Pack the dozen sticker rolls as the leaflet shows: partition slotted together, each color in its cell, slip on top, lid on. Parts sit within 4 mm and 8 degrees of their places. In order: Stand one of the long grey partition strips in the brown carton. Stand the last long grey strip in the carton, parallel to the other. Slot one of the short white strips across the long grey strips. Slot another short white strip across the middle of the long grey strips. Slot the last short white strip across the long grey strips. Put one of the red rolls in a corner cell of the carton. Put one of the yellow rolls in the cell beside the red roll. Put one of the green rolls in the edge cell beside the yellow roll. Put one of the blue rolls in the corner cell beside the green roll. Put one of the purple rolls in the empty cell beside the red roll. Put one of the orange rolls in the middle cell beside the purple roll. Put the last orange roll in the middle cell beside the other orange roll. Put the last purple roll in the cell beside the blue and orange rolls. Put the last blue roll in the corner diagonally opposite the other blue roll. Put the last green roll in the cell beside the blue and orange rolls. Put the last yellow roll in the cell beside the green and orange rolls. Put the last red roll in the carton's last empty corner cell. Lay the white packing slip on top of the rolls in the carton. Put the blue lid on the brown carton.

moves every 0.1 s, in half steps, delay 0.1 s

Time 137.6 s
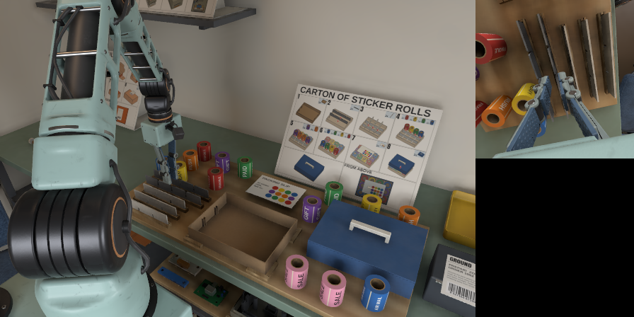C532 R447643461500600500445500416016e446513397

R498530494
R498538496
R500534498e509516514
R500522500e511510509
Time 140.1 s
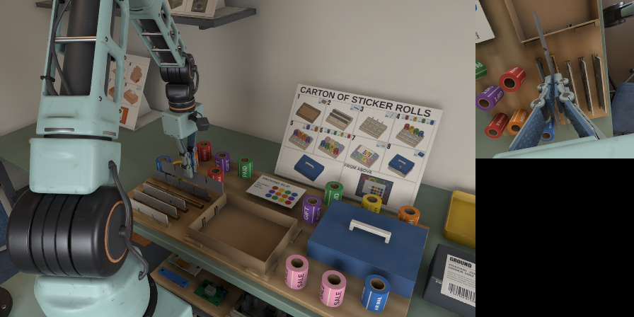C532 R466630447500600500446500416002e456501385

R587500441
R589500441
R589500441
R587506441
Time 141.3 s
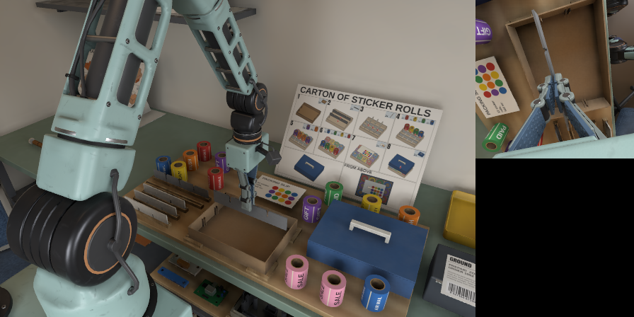C532 R503638423500600500446499416002e475499377

R502504502
R502510504
hold
hold
hold
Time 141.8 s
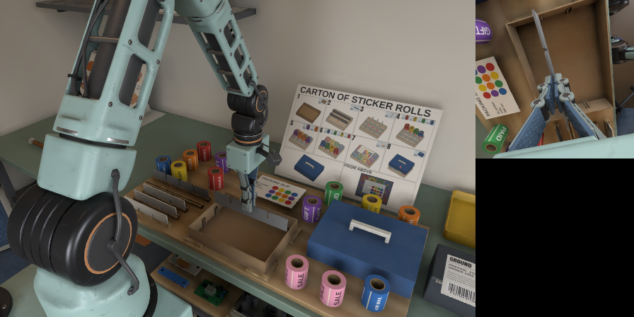C532 R503640423499600500446499416002e475500378

R500500500
R500502500
R500508500
R500516500
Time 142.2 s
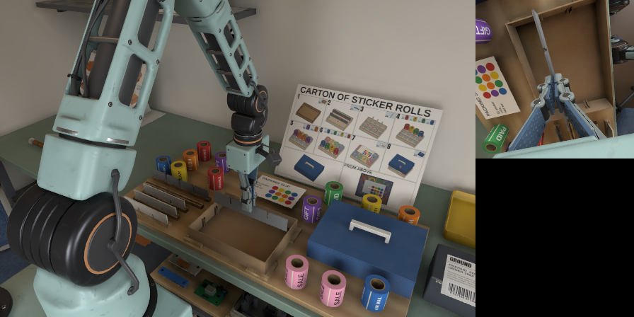C532 R503640423500600500446500416002e475500378

R500520500
R500520500
R500524500
R500530500
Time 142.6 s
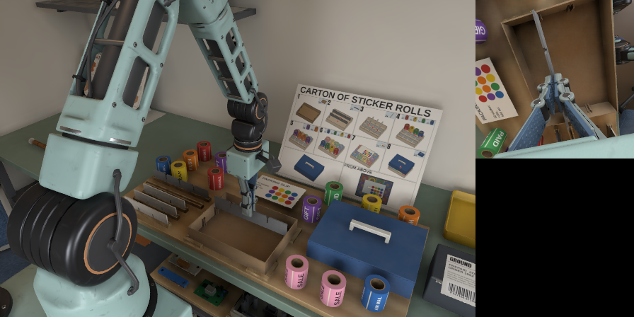C532 R503644423500600500446499416002e476502381

R500530500
R500524500
R500514500
hold
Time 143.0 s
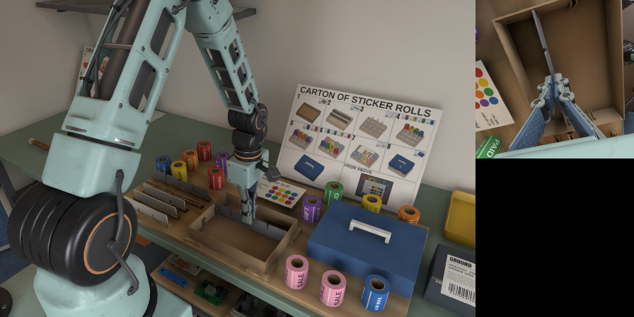C532 R503650423499600499446499416002e478506384

hold
R500502500500500500510
hold
hold
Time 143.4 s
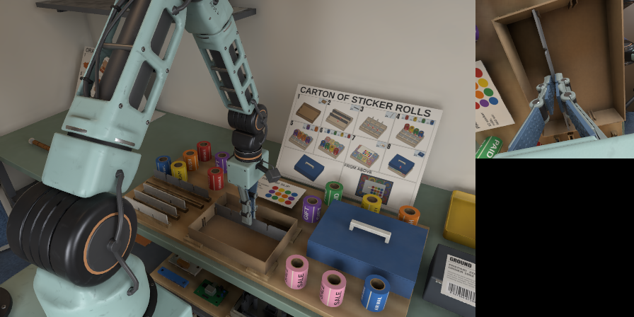C532 R503650423500600500446499416010e478506384

hold
hold
hold
R500478500
R498452500
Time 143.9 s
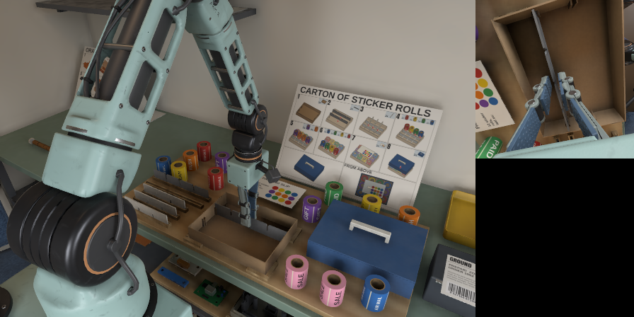C532 R503650423499600499446499416016e479506384

R490430509e482462459
R479422519e474462459
R456440542e463478486
R429472562500500502500e459498514
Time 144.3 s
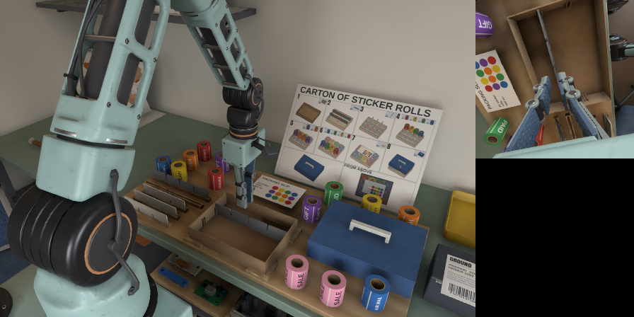C532 R500635426500600500446500416016e474499377

R418492572e459510528
R418498572e464516534
R418498572
R418500572
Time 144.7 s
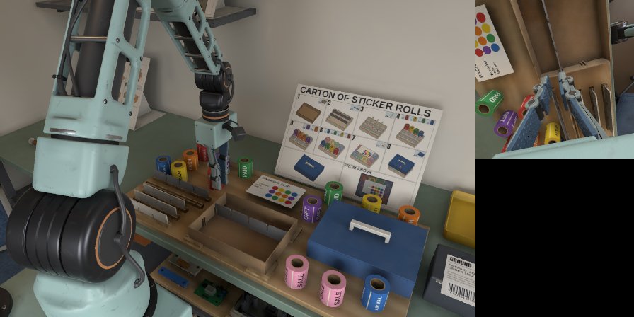C532 R482632441499600500446499416016e465500382

R416500573
R418502570
R420506570
R423512566
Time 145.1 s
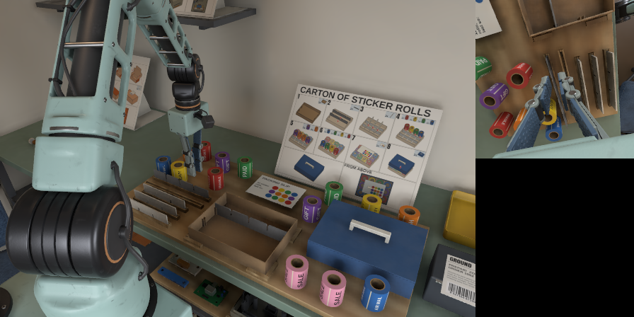C532 R464633457499600499446499416016e457505390

R443522549
R466530530
R487526515
R496516504
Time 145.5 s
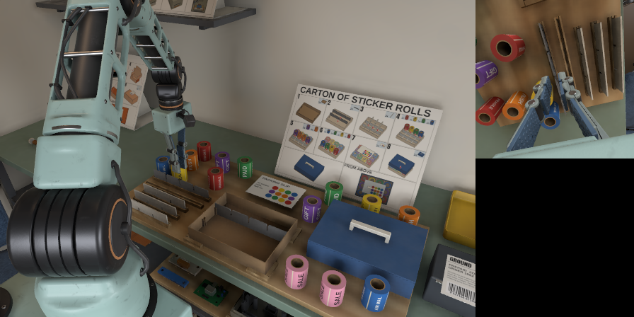C532 R453638466499600499446499416016e450513397

R500506500
hold
hold
R502514500
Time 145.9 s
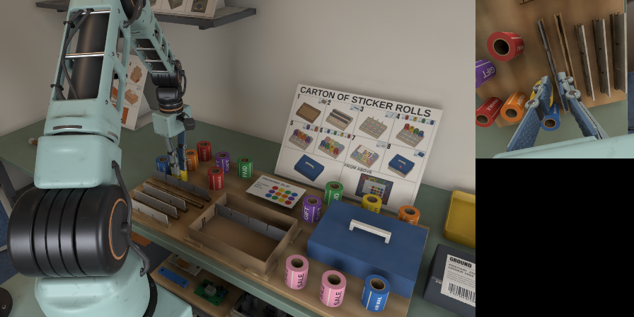C532 R453639467499600500446499416016e450514399

R502528502
R500538502
R500538500
R500536500
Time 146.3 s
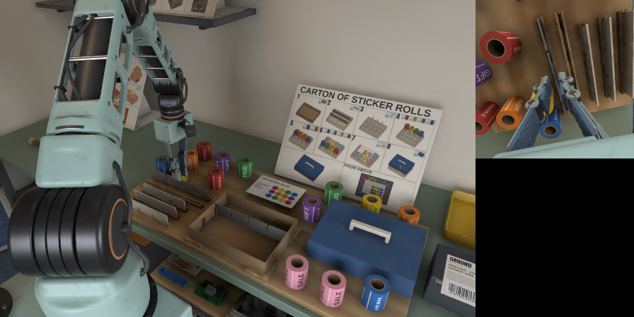C532 R453645467499600500446499416016e450517401

R500530500
R500520500
hold
R500502498
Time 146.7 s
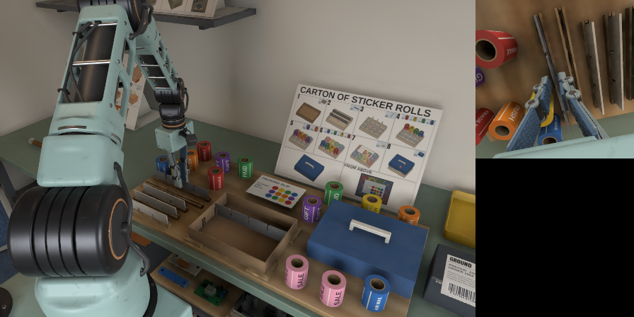C532 R453651467499600500446499416016e450521403

R500500500500500500484
hold
hold
hold
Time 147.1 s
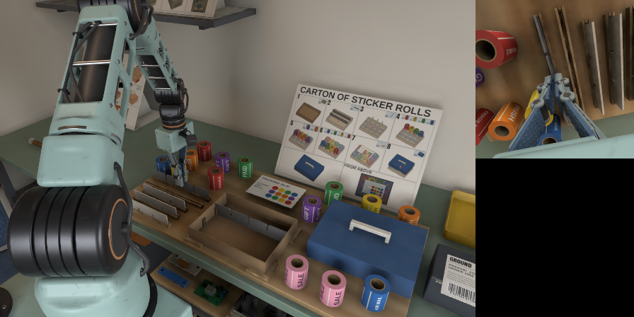C532 R453651467499600500446499416003e450521403

hold
hold
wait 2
R500478500
R500454500
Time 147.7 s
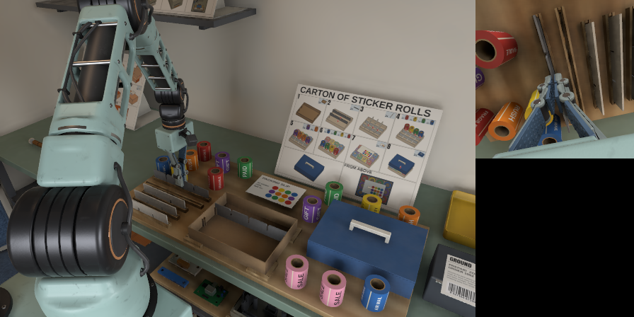C532 R453651467499600500446499416002e450521403

R500434500
R504430496e506462470
R517434479e514456461
R532446458500500500500
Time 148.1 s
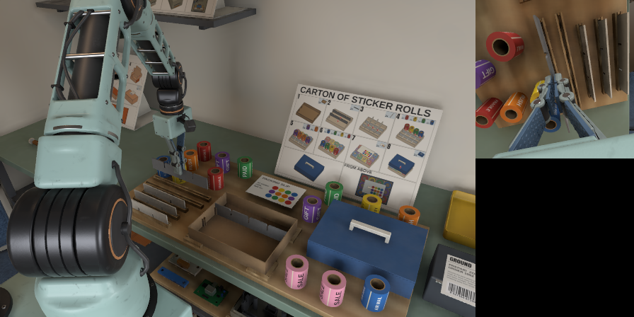C532 R453638466499600500446500416002e451513398

R549468437
R562488423
R568498414
R567500412
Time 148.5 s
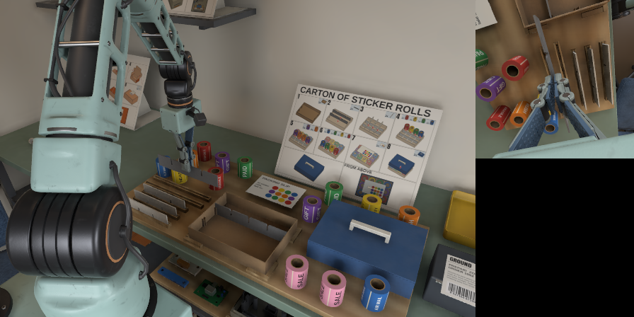C532 R461631456499600501446500416002e455503387

R565500412
R566500414
R568500414
R568502414
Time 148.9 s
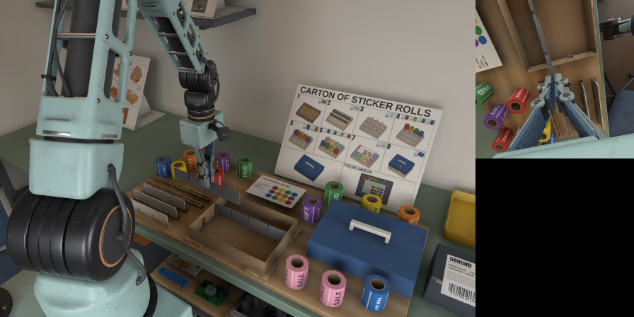C532 R478630435499600501446500416002e462496377

R566506414
R564512419
R549528437
R530540460
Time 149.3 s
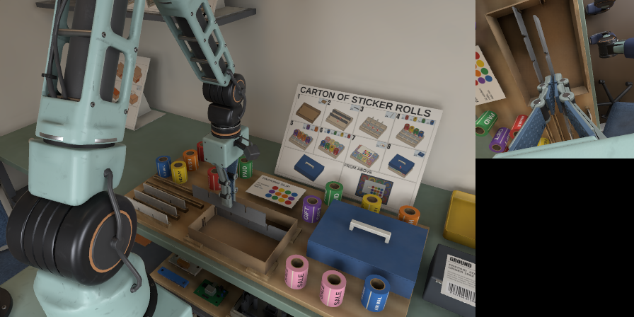C532 R493632416499600501446500416002e468492369

R513534483
R504522494
R500510500
hold
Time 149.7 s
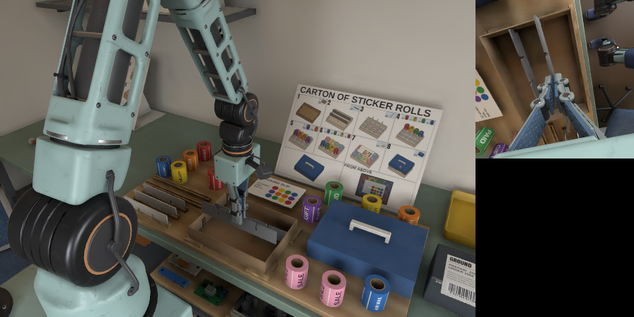C532 R497639411499600500446500416002e472495371

hold
hold
R500508500
R500516500
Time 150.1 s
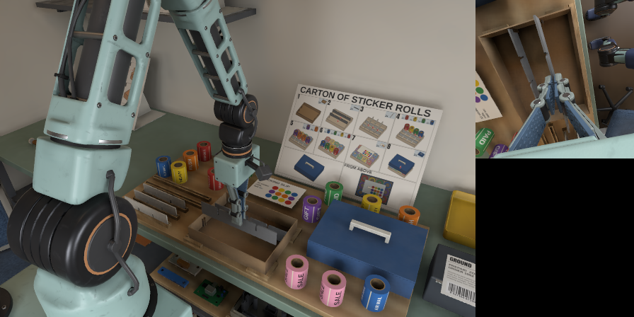C532 R497639411499600501446500416002e472495371

R500520500
R500520500
R500526500
R500530500502498500500
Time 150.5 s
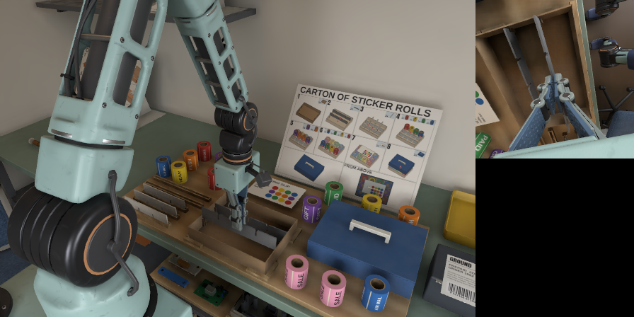C532 R497644411499600500446500416002e474497374

R500530500
R500526498
R500516500
hold
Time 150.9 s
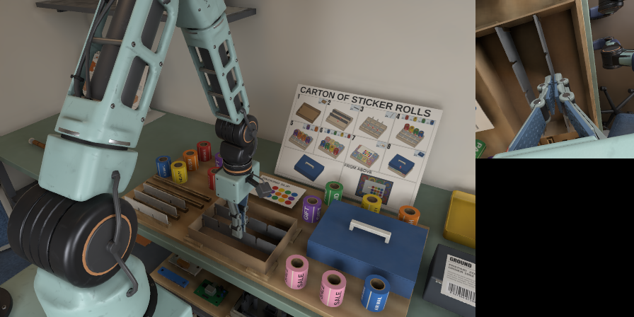C532 R497650411499600501446500416002e477501378

hold
R500502500500500500510
hold
hold
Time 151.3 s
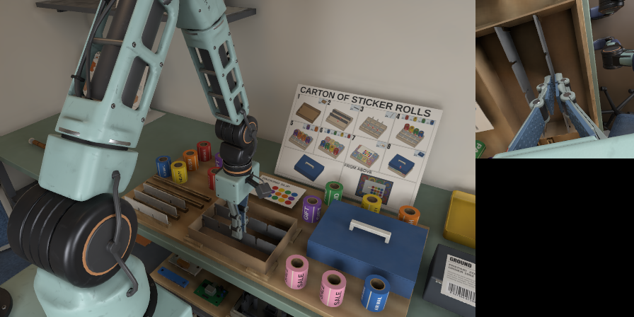C532 R497650411499600501446500416009e477501379

hold
hold
hold
R500476500
R496454502
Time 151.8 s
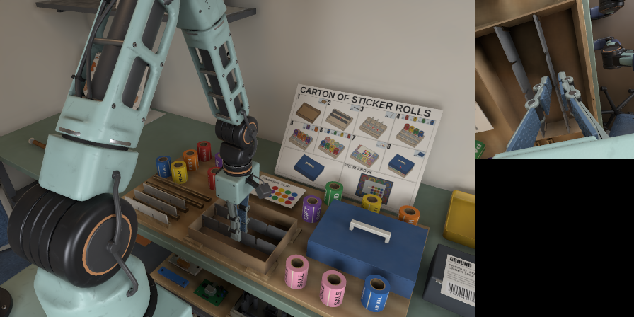C532 R497650411499600501446500416016e477501379

R481442515e470468468
R462444530e463472474
R438462547
R421484560
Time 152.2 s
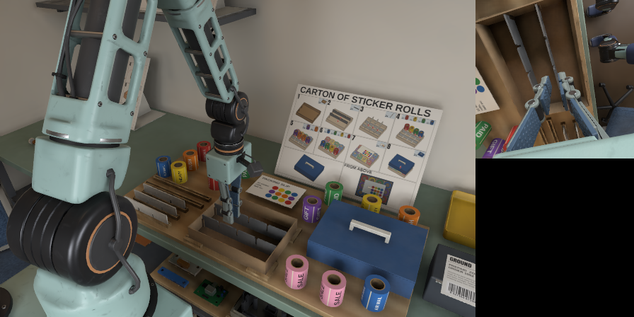C532 R491638415499600502446501416016e471495372

R415498567
R415500567
R415500565
R413500565
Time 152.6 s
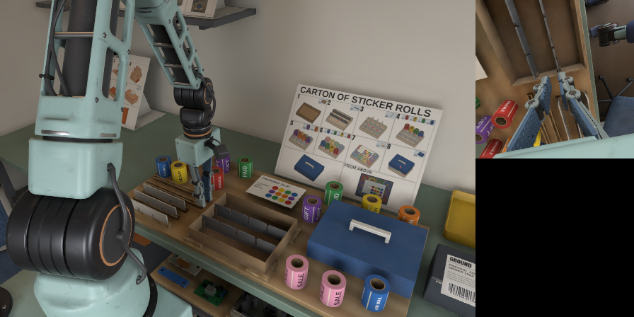C532 R472637429499600501446500416016e460496378

R413500567
R415502565
R415504565
R419510562
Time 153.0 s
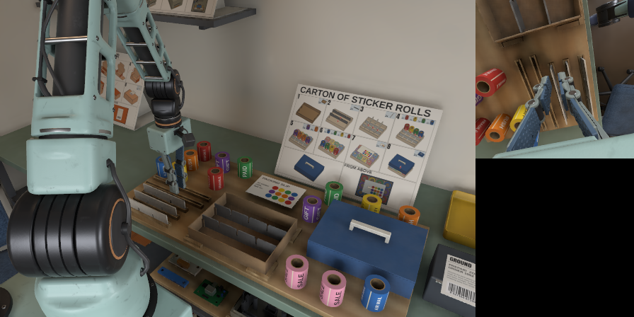C532 R453637443499600500446500416016e450500385

R440522545
R465532526
R485526513500500502500
R494516504
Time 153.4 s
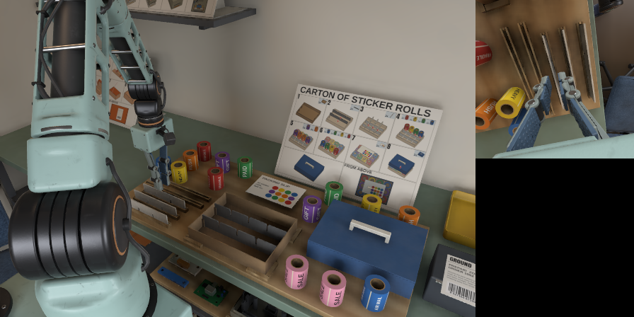C532 R442642452499600500446500416016e443507392

hold
R502502498
hold
hold
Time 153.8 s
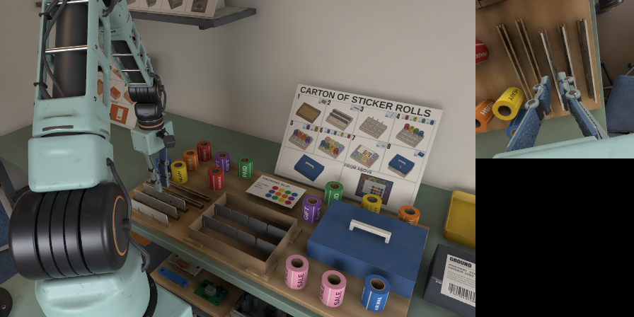C532 R442643452499600500446499416016e443509393

R500514502
R502528502e509518518
R502534500498500500500
R502528500
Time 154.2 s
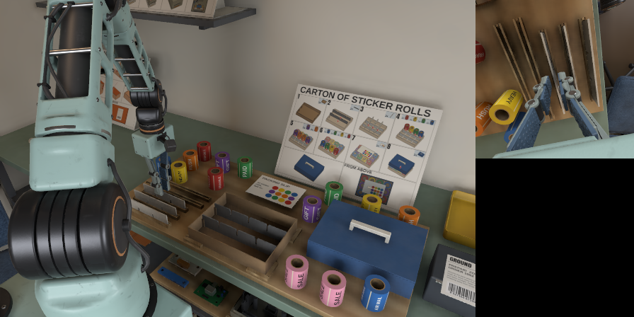C532 R442646452499600500446499416016e444510395

R498518500
R498510502
R500504500
hold
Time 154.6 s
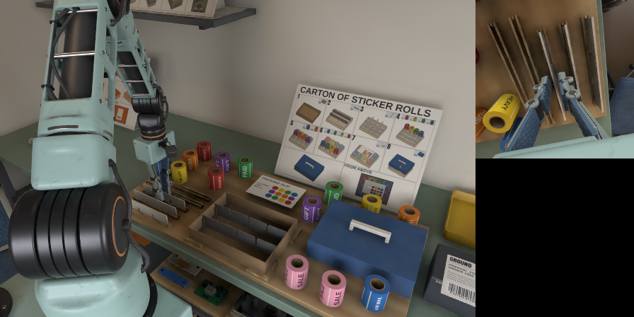C532 R442651453499600499446499416016e444513398

hold
R500498500500500500484
hold
R500500500
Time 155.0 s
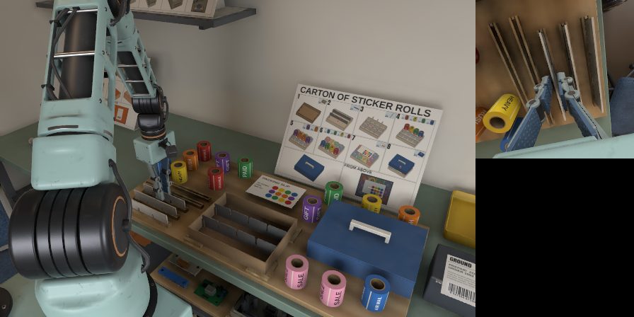C532 R442651452498600499446499416009e444513397

hold
hold
hold
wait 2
R500478500
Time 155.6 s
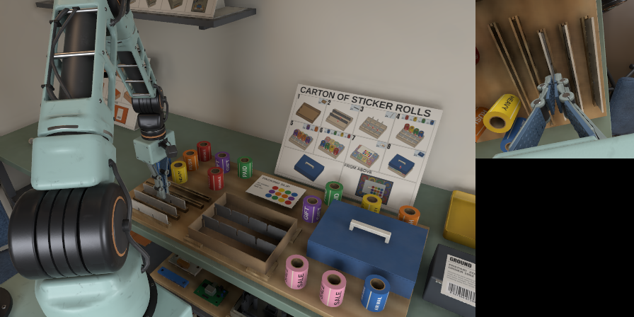C532 R442651452499600499446499416002e444513397

R500454500
R500436500500494500500
R502434500500486500500
R508446496500478500500
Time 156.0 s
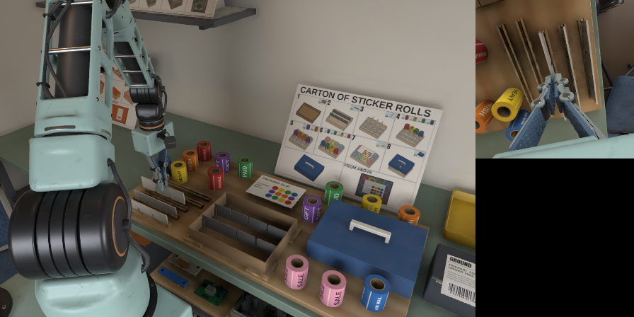C532 R442642452498600500448499415002e445508393

R515462489500470500500
R533476478500464500500
R552484467498462500500
R566492460498464500500
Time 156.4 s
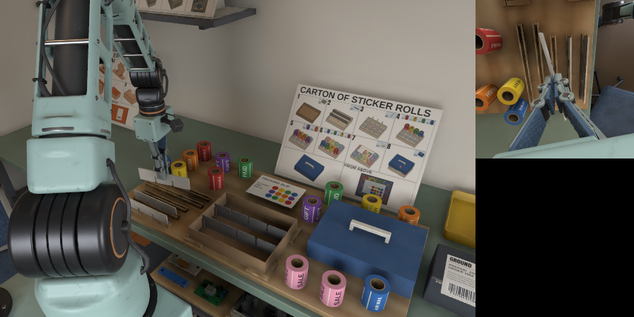C532 R444633451499600500464500407002e449502387

R572496456500464500500
R568500456500464500500
R568500456498464500500
R566500458498462500500
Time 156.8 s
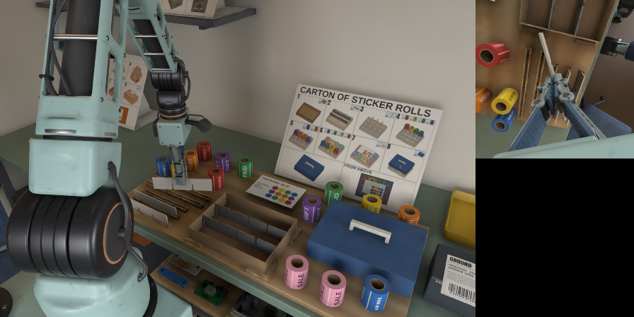C532 R461632441499600500495500400002e458498381

R566500458500462500500
R566500458500462500500
R566500458500462500500
R566500458500462500500
